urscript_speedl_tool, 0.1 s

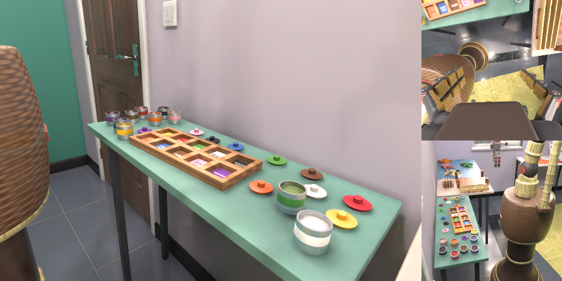R -176 -114 255, 0 100 0, 59 0 -81, 132. Camera 275, 1 35 94, 100 -4 0

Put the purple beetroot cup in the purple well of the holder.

speedl(in_tool([-0.004, 0.001, 0.005, 0.00, 0.00, 0.00]), a=5)
rq_move(0)
